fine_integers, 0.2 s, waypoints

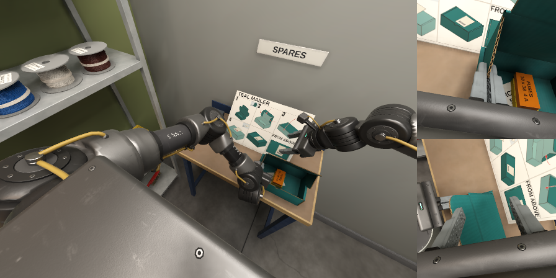R 600 -27 290, 28 49 -83, 96 -7 29, 68. L 570 24 120, 92 1 -38, 1 -100 -1, 2. Base. Camera 115 41 771, 54 34 -77, 53 -85 0
60003,-2745,29034,-20226,-20312,-8566,6805,57040,2403,11997,-26038,-102,-17378,236,0,0,0

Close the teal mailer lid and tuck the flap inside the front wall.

60153,-2360,26453,-19298,-21055,-8395,6805,57114,2386,11873,-26086,-114,-17279,309,-2,0,-3
